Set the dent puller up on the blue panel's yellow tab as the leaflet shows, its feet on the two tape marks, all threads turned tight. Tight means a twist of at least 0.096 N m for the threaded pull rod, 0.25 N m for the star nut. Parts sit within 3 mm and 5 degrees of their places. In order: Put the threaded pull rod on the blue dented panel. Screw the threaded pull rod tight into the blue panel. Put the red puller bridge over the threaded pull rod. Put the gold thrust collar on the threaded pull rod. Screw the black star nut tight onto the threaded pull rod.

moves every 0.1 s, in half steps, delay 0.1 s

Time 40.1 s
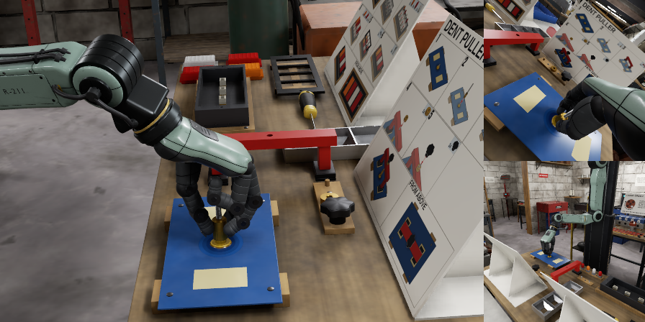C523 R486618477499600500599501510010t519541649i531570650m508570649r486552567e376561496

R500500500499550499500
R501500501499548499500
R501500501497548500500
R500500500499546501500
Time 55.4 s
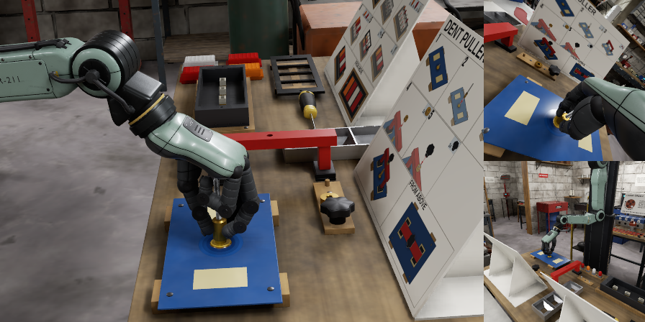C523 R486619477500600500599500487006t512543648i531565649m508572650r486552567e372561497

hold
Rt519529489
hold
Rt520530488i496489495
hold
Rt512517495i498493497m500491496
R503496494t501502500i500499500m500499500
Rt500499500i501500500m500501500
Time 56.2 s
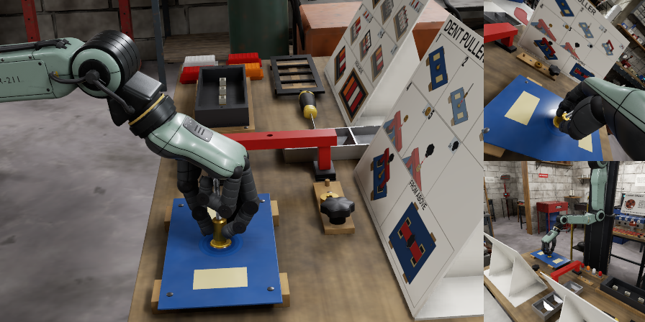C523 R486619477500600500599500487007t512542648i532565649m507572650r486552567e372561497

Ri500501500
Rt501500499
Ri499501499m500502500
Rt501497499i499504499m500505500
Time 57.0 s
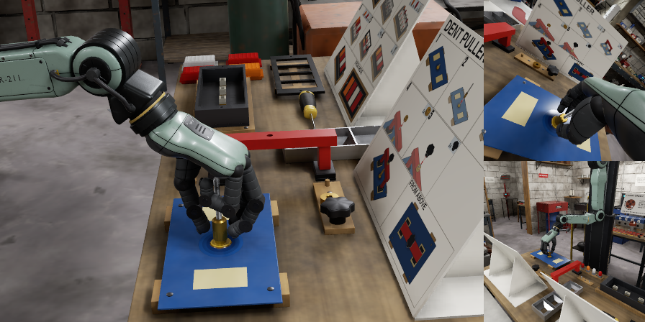C523 R487617477500600500599500489023t517535648i531576649m508578650r486550573e373561497

R500460500500476500500t502493500i500508501m500509500r500498505
R500444500500472500500t501490500i500510501m500511500r500498504
R500434500501470501500t501491500i500509500m500509500r500499503
R500430500501470501500m500505500
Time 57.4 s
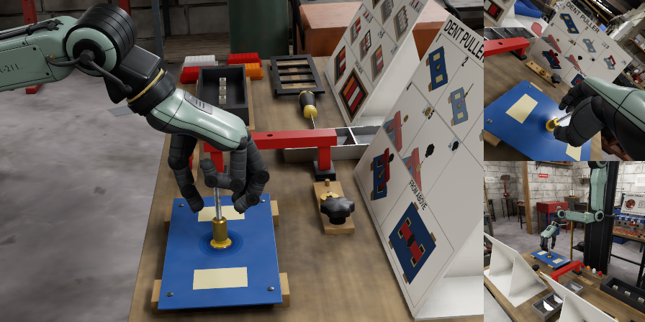C523 R486608477500600500600500507042t519527648i531586650m508589650r487548578e375561497

R501438501499470501500i500502500m500501500
R503448506499468501500m500498500
R505462518501466501500
R511472532501466501500
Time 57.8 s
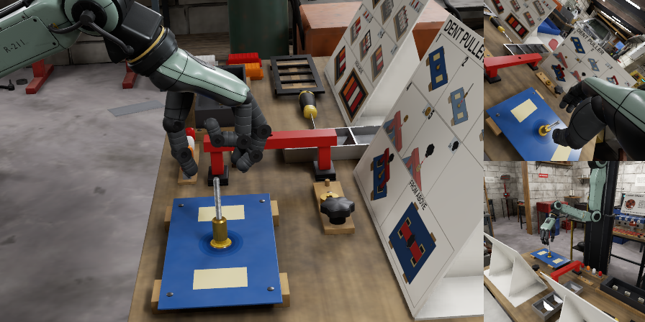C523 R487594479501600499594500534048t519523648i531589650m508590650r487548580e383561494

R518482553501466501500
R523490569501466501500
R525496576501466501500
R522500579501464501500
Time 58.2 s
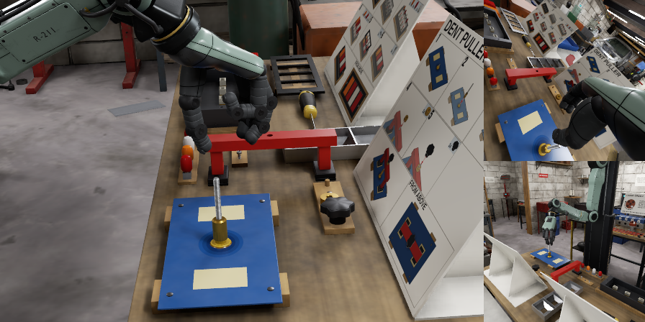C523 R492591493500600499582500558048t519522648i531589650m508590650r487548580e391561492

R523498580501464501500
R525500579503464500500
R525500579503464500500
R525500579503466500500
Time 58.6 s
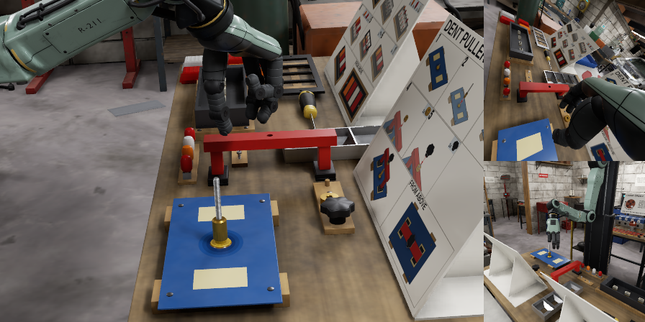C523 R496591508500600500565501576048t519522648i531589650m508590650r487548580e398560492

R525502579501466499500
R523504580501466499500
R525508579501468501500
R525514576501468501500
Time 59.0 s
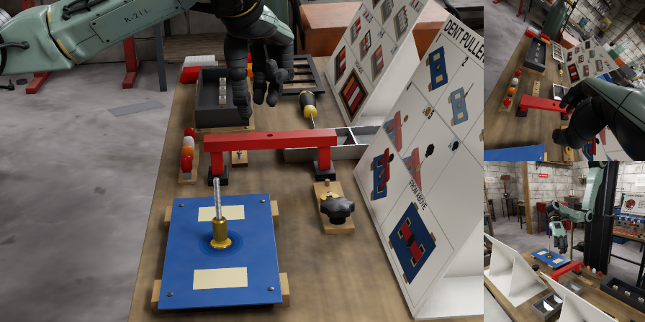C523 R502592528499600499540501592048t519522648i531589650m508590650r487548580e412557495

R520524566501468499500
R517532555501470499500
R511538538503472500500
R506540525503474500500
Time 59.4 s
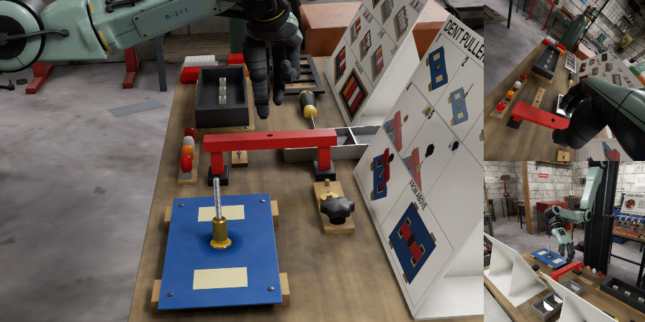C523 R506598539499600499519501598048t519522648i531589650m508590650r487548580e420554499

R503534511501476499500
R500524503501478499500
R500512500500486500500
R500504500500496500500
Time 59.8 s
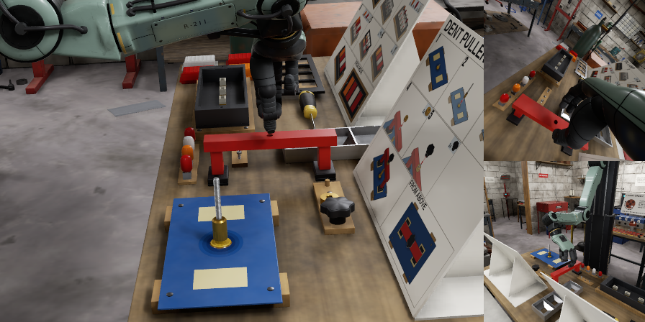C523 R507605542500600500501500600048t519522648i531589650m508590650r487548580e427551500

hold
hold
R499510499
R499522499
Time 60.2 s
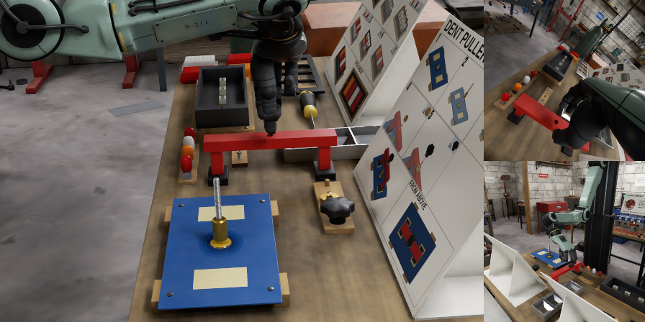C523 R507605542500600500501500600048t519522648i531589650m508590650r487548580e427551500

R500528500
R500530500499498499500t500501500i500498500m500498500
R500526500t500504500i500495500m500495500
R497518500i500495500
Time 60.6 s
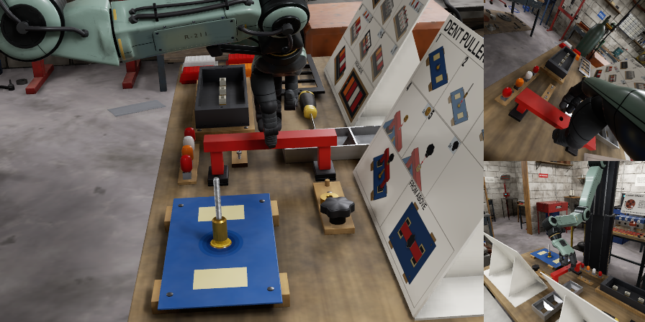C523 R506612542500600500500500600047t519523648i531588650m508589650r487548580e426551500

Rt500504500i500495500m500495500
R500502500t500503500i500495500m500495500
Rt500503500i500495500m500495500
Rt500503500i500498500m500499500
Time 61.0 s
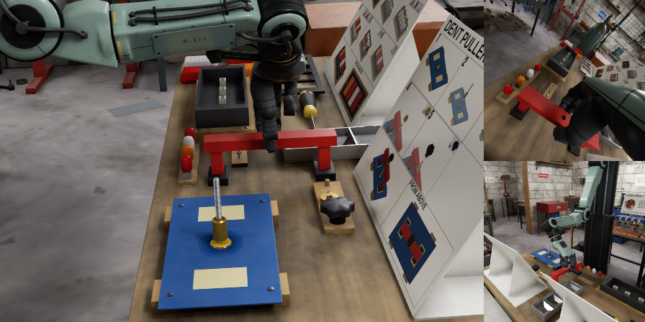C523 R506613542500600500500500600036t520527648i531582650m508582650r487548580e426551500

Rt500503501i500501500m500501500
Rt500503501i500501500
Rt500504500
Rt500506500
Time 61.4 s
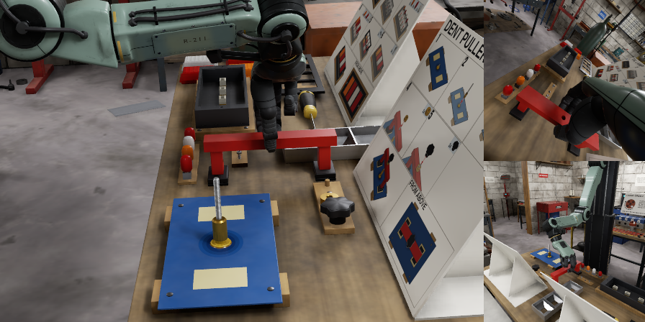C523 R506613542500600500500500600033t520531649i531583650m508583650r487548580e426551500

Rt500502500i500498500m500499500
Rt500508498i499494499m500495499r500500498
Rt501515496i499491498m500492498r500500496
Rt502520494i498489497m500490496
Rr500500496
Rt502520494i499489497r500500497
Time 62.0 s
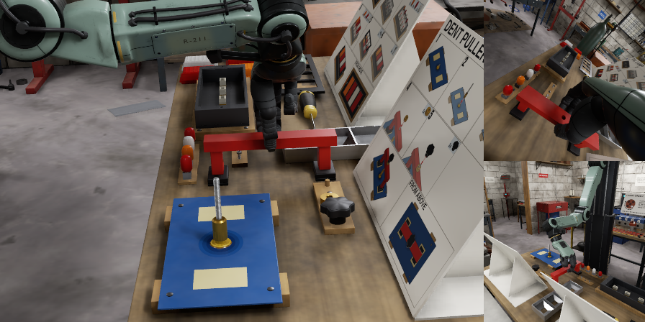C523 R506613542500600500500500600029t520533649i531581650m508581650r487548576e426551500

Rm499491497r500500497
R500498500r500501497
R500492500
R500484500r500501497
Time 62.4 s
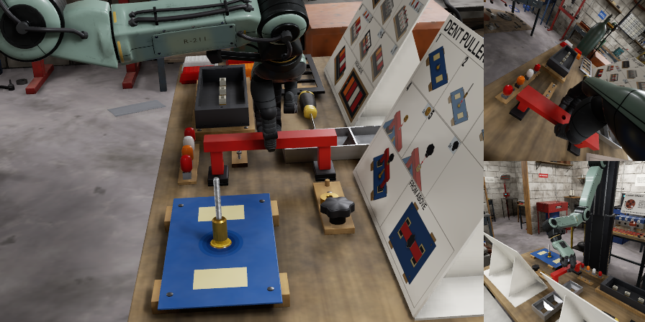C523 R506613542500600499500501600029t520533649i531581650m508581650r487549572e426551500

R500472500
R500462500500502500500r500501497
R500450500500508500500
R499448499501514501500
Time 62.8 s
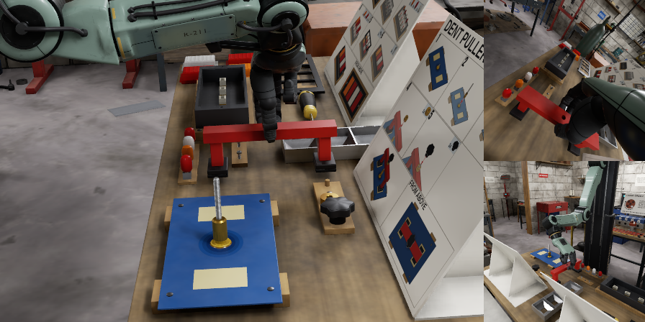C523 R506607542500600499502501600029t520533649i531581650m508581650r486550569e425551500

R498456493501520501500r500502499
R500464486500526500500
R498468476500528500500
R498476465500530500500
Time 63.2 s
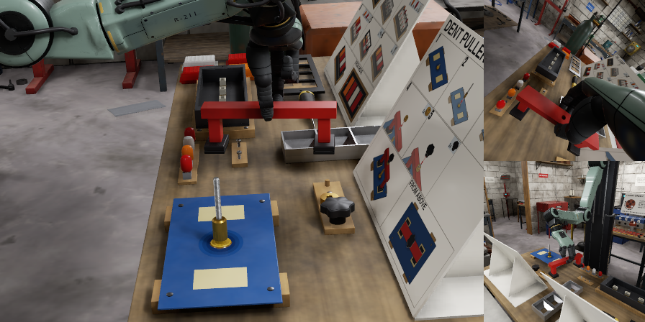C523 R506598539500600500519500598029t520533649i531581650m508581650r486552567e420554499

R499482452500532500500
R496486444500532500500
R497492434500532500500
R497496428500532500500
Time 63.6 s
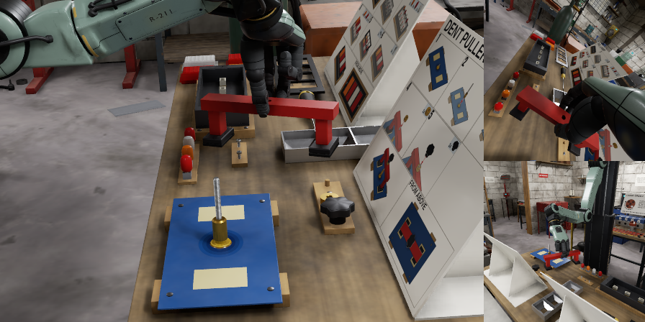C523 R506594530500600500540500592029t520533649i531581650m508581650r486552567e415556496

R495498427500534500500
R495498427497536500500
R498498426497536500500
R497498428500534500500
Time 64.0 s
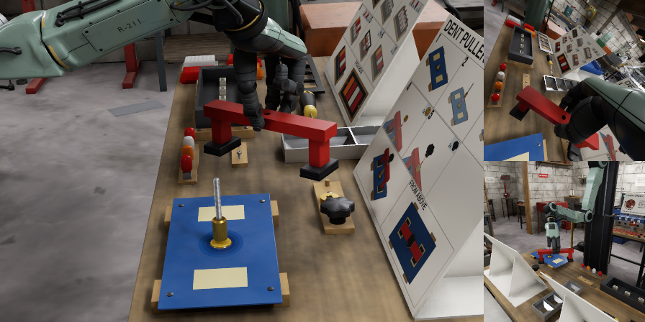C523 R505594511500600500565500576029t520533649i531581650m508581650r486552567e405558492

R495498427500534500500
R495498427497536500500
R491496434497536500500
R484498441497534500500
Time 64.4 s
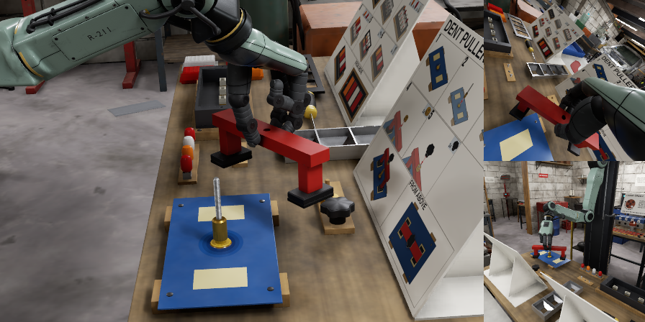C523 R504594497500600501582500558029t520533649i531581650m508581650r486552567e401559491

R475498448499532501500
R466496454500532500500
R455498460499532499500
R448498465497530500500
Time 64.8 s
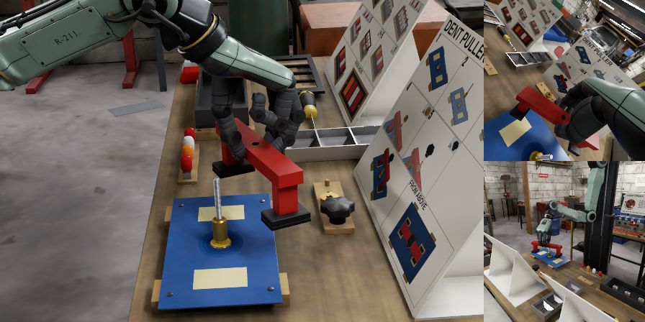C523 R499594485500600501594500535029t520533649i531581650m508581650r486552567e393561491

R453498471499528501500
R461498477499528501500
R471498484499526501500
R481498491500522500500
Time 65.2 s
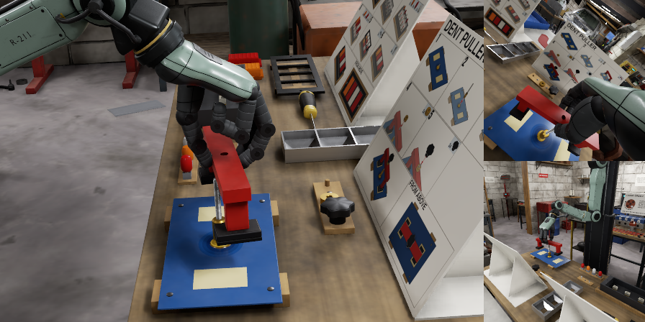C523 R489594478500600500599500512029t520533649i531581650m508581650r486552567e381561495

R491498497499512499500
R497498500
R500496500499500501500
hold
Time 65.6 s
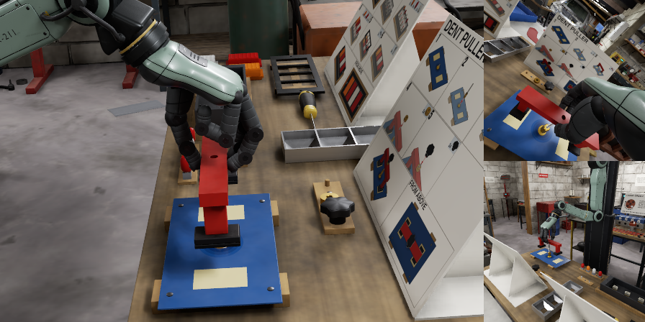C523 R486594477501600500600499502029t520533649i531581650m508581650r486552567e377561496

hold
R500498500
R500502500
R501506499501500499500
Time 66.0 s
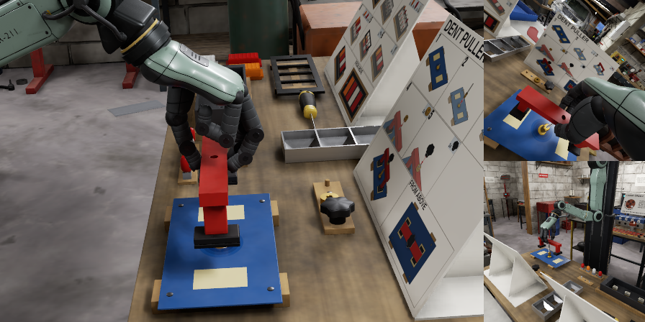C523 R486594477500600500600500502029t520533649i531581650m508581650r486552567e377561496

R501508499
R500508500
R499506501
R499504501
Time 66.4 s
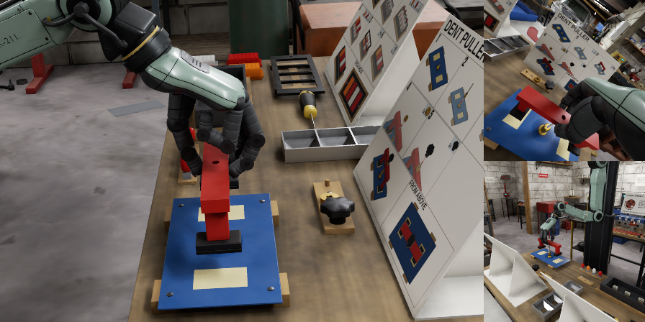C523 R487597476500600500600500502029t520533649i531581650m508581650r486552567e377561496

R500504500
R500506500
R500506500
R500506500
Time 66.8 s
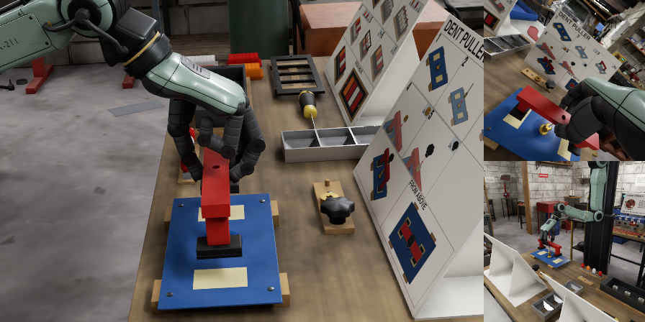C523 R487598477500600500600500502029t520533649i531581650m508581650r486552567e376561496

hold
hold
hold
R497508500
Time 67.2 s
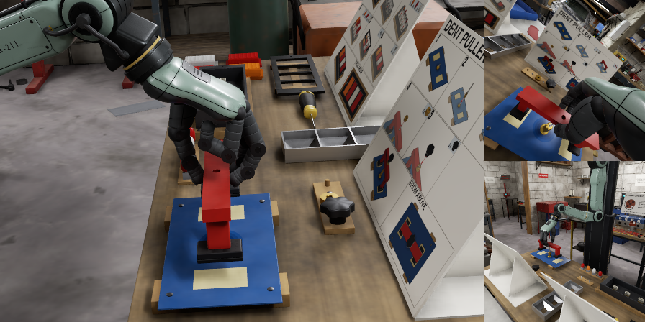C523 R487599477500600500600500502029t520533649i531581650m508581650r486552567e376561496

R497518500
R500526500
R500528500
R499524501
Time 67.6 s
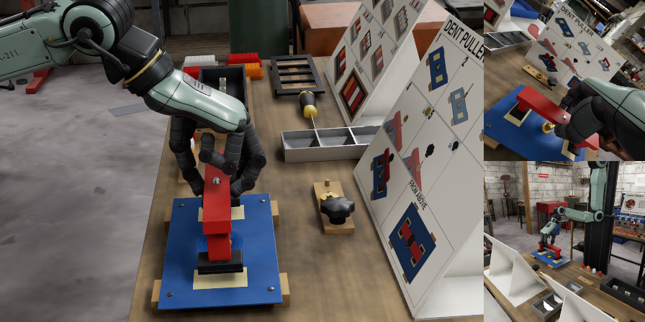C523 R487605477500600500600500502029t520533649i531581650m508581650r486552567e375561497

R500518500t501515496i499492498m500493498
R500510500t500505499i500497499m500498499
Rt500499500i500501500m500501500
hold
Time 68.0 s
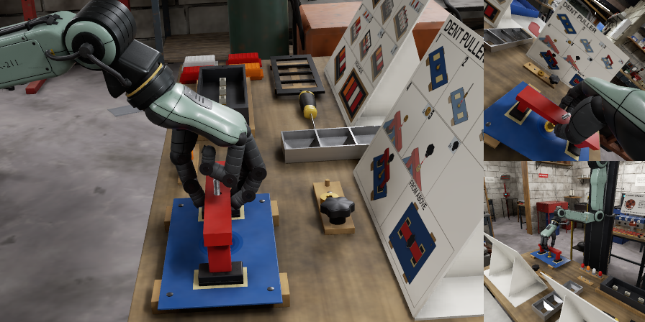C523 R487608477500600500600500502032t520532649i531582650m508583650r486552567e375561497

Rt500499500i500501500m500501500
Ri500501500m500501500
R500498500t500497500i500503500m500503500
R500486500t500492500i500506500m500506500r500498503
R500474500r500497507
